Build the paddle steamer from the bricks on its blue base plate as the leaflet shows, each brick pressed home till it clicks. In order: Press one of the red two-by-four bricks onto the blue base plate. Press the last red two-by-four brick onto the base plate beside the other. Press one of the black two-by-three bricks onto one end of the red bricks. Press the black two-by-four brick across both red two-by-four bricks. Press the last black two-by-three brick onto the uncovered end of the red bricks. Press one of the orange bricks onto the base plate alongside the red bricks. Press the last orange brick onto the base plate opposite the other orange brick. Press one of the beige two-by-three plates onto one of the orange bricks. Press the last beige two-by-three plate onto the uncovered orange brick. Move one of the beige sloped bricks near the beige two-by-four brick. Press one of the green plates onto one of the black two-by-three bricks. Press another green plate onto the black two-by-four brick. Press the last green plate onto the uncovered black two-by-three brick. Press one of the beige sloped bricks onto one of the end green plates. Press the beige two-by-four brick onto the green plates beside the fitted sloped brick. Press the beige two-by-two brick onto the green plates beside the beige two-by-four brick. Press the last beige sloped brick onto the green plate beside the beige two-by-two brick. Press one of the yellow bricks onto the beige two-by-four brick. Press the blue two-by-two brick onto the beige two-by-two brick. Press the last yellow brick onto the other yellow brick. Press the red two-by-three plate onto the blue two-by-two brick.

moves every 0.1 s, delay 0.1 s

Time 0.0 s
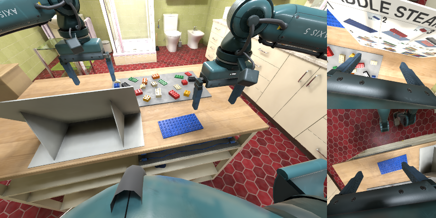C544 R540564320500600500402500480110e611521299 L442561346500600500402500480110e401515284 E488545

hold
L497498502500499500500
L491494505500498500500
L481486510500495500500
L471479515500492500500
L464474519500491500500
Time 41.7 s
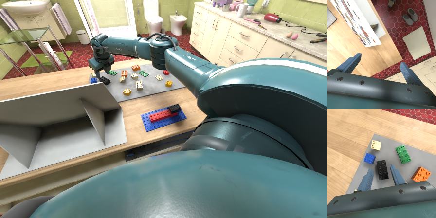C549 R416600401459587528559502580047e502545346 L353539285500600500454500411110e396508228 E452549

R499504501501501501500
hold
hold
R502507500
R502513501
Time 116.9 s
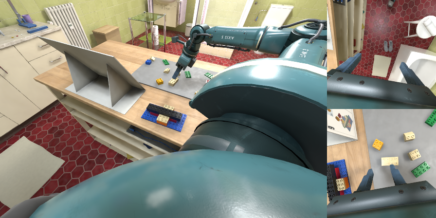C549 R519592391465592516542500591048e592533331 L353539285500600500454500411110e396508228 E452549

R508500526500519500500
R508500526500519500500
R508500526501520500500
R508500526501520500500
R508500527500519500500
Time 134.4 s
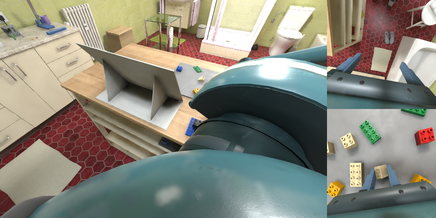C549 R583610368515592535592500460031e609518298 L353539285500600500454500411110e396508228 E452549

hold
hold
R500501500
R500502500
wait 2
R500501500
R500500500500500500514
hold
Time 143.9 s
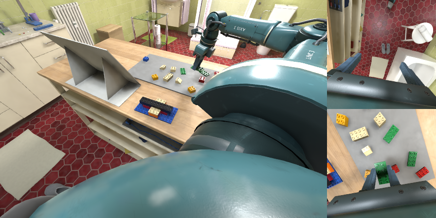C549 R545587400484598513564500577031e593533329 L353539285499600500454500411110e396508228 E452549

hold
hold
hold
hold
R499499499
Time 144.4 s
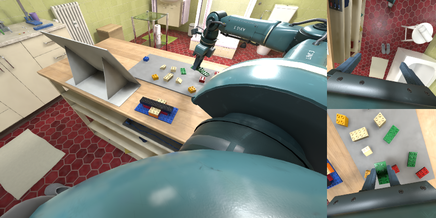C549 R545587399484598513564500577031e593533329 L353539285500600500454500411110e396508228 E452549

R497494496500499500500
R493489490
R483487478500497500500
R474489465500496500500
R468493456500495501500
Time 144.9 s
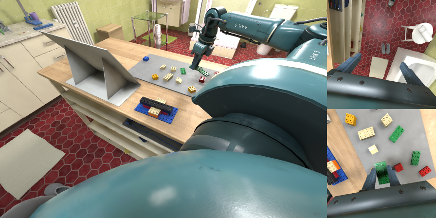C549 R540583393484598513562499579031e595532328 L353539285500600500454500411110e396508228 E452549

R466496453499494501500
R465499452499494501500
R466500453499494501500
R466500452499494501500e497504504
R465502452499494500500
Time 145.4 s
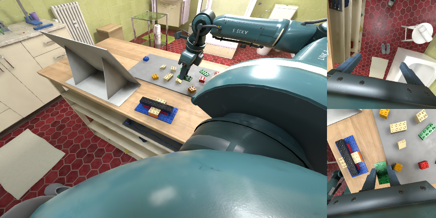C549 R523582369483598511553500585031e597530325 L353539285500600500454500411110e396508228 E452549

R466507453500494500500
R468515456500494500500
R473524462499495501500
R480531471499496501500
R488528483500497501500
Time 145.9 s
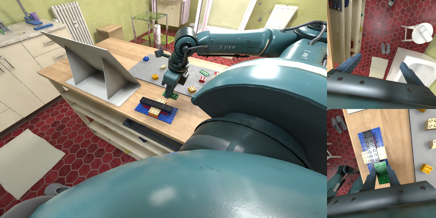C549 R507590347482598509545500589031e592533331 L353539285500600500454500411110e396508228 E452549

R495519493500498500500
R499510498
hold
hold
hold
R501503500
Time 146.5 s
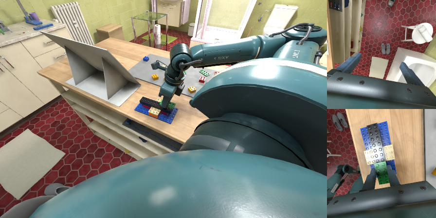C549 R505597344481598509543500590031e589535334 L353539285500600500454500411110e396508228 E452549

R501506499
R502507499
R503506499
R503504500
R502503500
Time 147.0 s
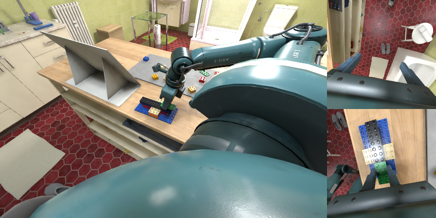C549 R506600343481598509543500590031e589535334 L353539285500600500454500411110e396508228 E452549

R501502500
R501502500
R501501499
R500501498
R500501498
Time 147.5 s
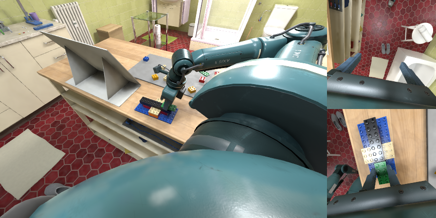C549 R506601343481598509543500590031e590534333 L353539285500600500454500411110e396508228 E452549

R500502498500500501500
R501502499
R502502500500500500500
R502504500
R502507500
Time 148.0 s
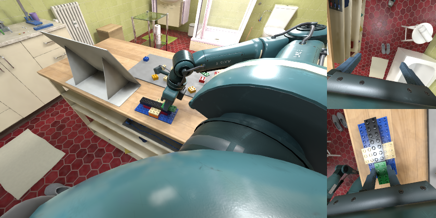C549 R506601343480598509543500590031e590534333 L353539285500600500454500411110e396508228 E452549

R502509500499500499500
R502510500499500498500
R502510500
R502510500
hold
hold
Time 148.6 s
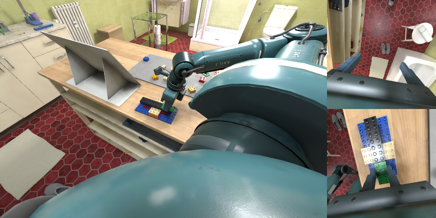C549 R506602343480598510543499590031e590534333 L353539285500600500454500411110e396508228 E452549

R500506501
R499502501499500499500
R499501501
R499500501500500500514
hold
hold
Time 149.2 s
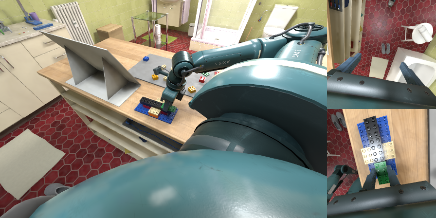C549 R506602343481598510543499590035e590534333 L353539285500600500454500411110e396508228 E452549

hold
R500499500500500500503
R500492500499500499500
R502485503499501499500
R510481515499503498500
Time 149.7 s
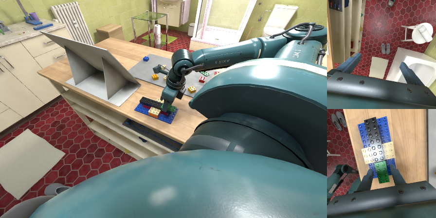C549 R506600343481598509543500590048e590534333 L353539285500600500454500411110e396508228 E452549

R521480528499506498500
R530486539499507498500e515494484
R534494543499507498500
R535499545498508497500
R535501545498509497500
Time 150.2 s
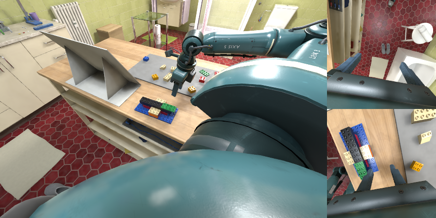C549 R519593360485599508552500585048e595531327 L353539285500600500454500411110e396508228 E452549

R534501545499509497500
R535501546499508497500
R535501545499508497500
R535501545499509497500
R534500544499509497500
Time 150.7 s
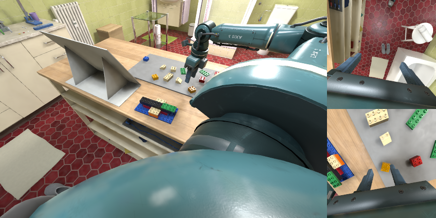C549 R538593384491599507565501576048e595531327 L353539285500600500454500411110e396508228 E452549

R534500544498508497500
R534501545498508497500
R534501545499508497500
R534503545499508497500
R533506544499508497500
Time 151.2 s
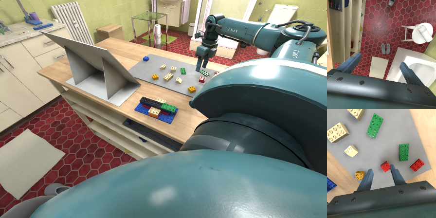C549 R556593407496600504576501565048e588535335 L353539285500600500454500411110e396508228 E452549

R528514538499507497500
R523521531499506498500
R514521520499505498500
R506517510
R502509504
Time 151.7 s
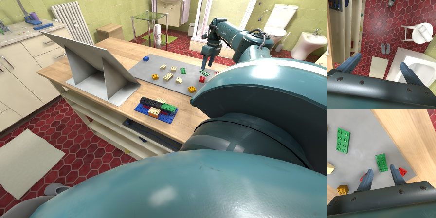C549 R568602422498600500583502556048e570543346 L353539285500600500454500411110e396508228 E452549

hold
R500501500
hold
R500500500500501500500
hold
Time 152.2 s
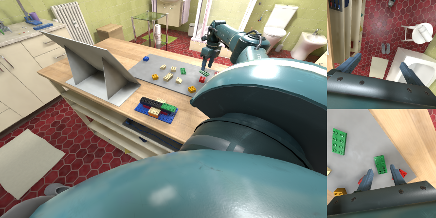C549 R568603422499600501583501556048e569544347 L353539285500600500454500411110e396508228 E452549

hold
R499500500
hold
R499503500
R499510500
R499515499500499501500
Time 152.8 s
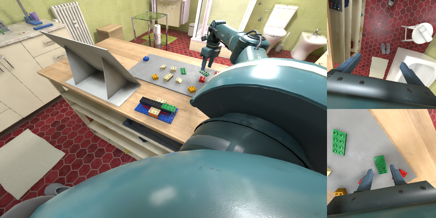C549 R568604422499600501583501556048e568544347 L353539285500600500454500411110e396508228 E452549

R500516500
R500513500500500500500
R499510500
R500508500
R501505500
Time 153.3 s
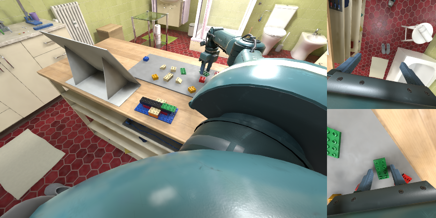C549 R567611422498600500583501556048e567547348 L353539285500600500454500411110e396508228 E452549

R500503500
hold
hold
R500500500
R500499500
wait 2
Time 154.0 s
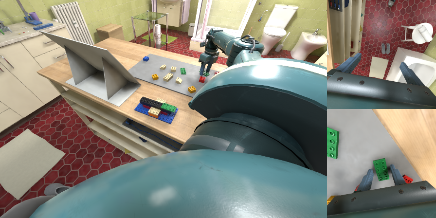C549 R567612422498600500583501556048e567547348 L353539285500600500454500411110e396508228 E452549

R500499500500500500460
R500499500500500500460
R500500500500500500460
R500500500500500500466
hold
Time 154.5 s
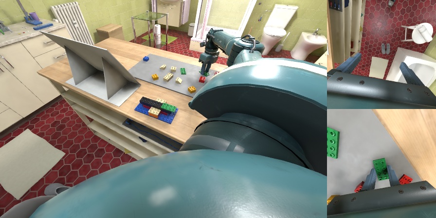C549 R567611422498600500583501556031e567547348 L353539285500600500454500411110e396508228 E452549

hold
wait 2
R500493500
R500484500
R497470497500498500500
R491461492500497500500
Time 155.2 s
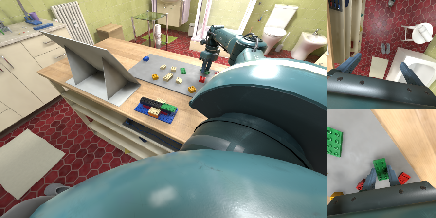C549 R567607422498600500583501556031e568546347 L353539285500600500454500411110e396508228 E452549

R481463482500495500500
R470472472500494501500
R463485465499493501500
R461494461499493501500
R460499460499492500500
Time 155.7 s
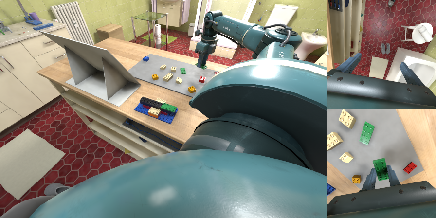C549 R554592410499600501576500565031e581539340 L353539285500600500454500411110e396508228 E452549

R460500461499492500500
R459501461499492501500
R459501461499492501500
R459501461499492501500
R459501461499492500500
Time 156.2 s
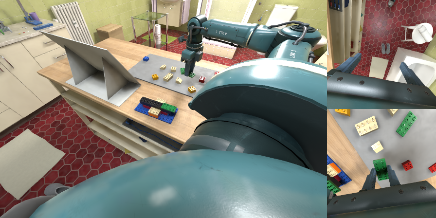C549 R533591389499600501566500575031e587535336 L353539285500600500454500411110e396508228 E452549

R459501461499492500500
R460500461499492500500
R460500462500492501500
R460500462500492501500e483507513
R460501462499492500500e479507515
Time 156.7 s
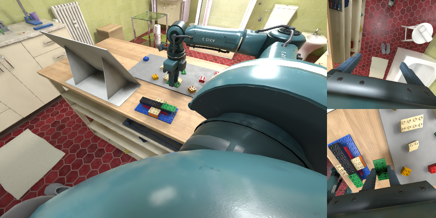C549 R512592369499600501555499584031e582538339 L353539285500600500454500411110e396508228 E452549

R460501462499493500500e475508516
R464506465500494500500e472509515
R469510469500494500500
R478512478500495500500
R488512488
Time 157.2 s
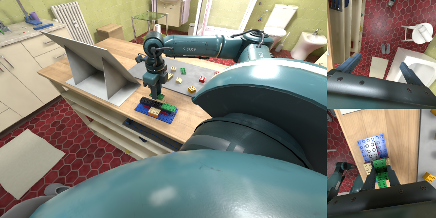C549 R494595351500600501544500590031e570542347 L353539285500600500454500411110e396508228 E452549

R496507496
hold
R500500500
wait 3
R501503499
R503506498499500500500
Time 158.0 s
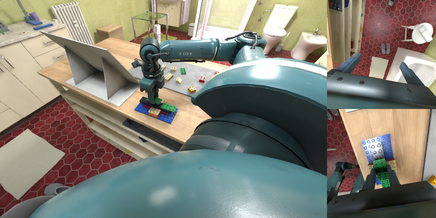C549 R492597350500600501543499590031e567544348 L353539285500600500454500411110e396508228 E452549

R504507498
R504506499
R503504499
R502503499
R501502499
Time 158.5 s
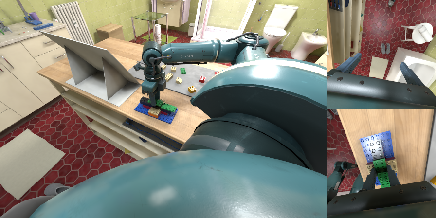C549 R493600349500600500543500590031e568544347 L353539285500600500454500411110e396508228 E452549

R501502500
R501502500
hold
R500501499
R501501499
R501502499
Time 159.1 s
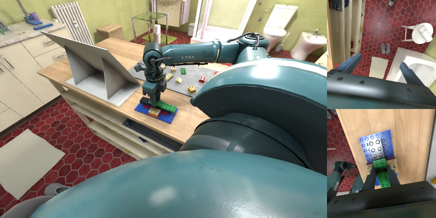C549 R494601349500600500543500590031e569544347 L353539285500600500454500411110e396508228 E452549

R501503499
R501505499
R501508499
R502511499
R502513499
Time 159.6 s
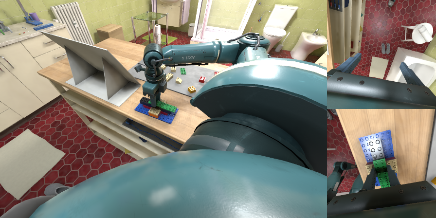C549 R494601349499600501543500590031e569544347 L353539285500600500454500411110e396508228 E452549

R502514499
R502512499
R502513499
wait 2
R500507499
R499503500
R499501500
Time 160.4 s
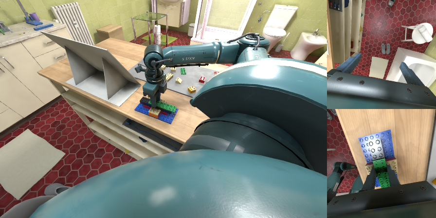C549 R494602349499600501543500590031e569545347 L353539285500600500454500411110e396508228 E452549

R498500500499500500514
hold
hold
hold
R500499500500500500503
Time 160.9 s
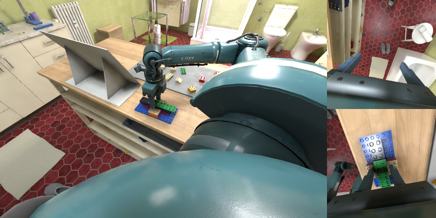C549 R493602349499600500543500590045e568545347 L353539285500600500454500411110e396508228 E452549

R500492500
R502485503500501499500
R509480518500507500500
R517480534501514502500
R523486545502518503500
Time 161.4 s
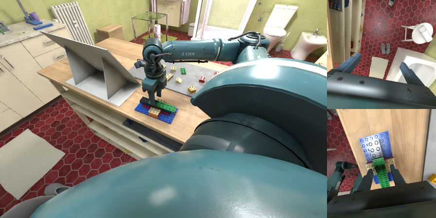C549 R495597351500600500547500588048e570543347 L353539285500600500454500411110e396508228 E452549

R525494549502518503500
R525499550502519503500
R525500549503519503500
R525500548504519502500
R525500547504519502500
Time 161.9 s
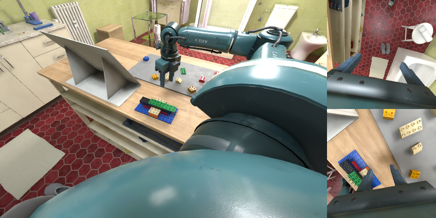C549 R508593376494600504573501568048e578540342 L353539285500600500454500411110e396508228 E452549

R524500547503520502500
R524500547504520502500
R524500547504519501500
R524500548504519501500
R525502549504519501500
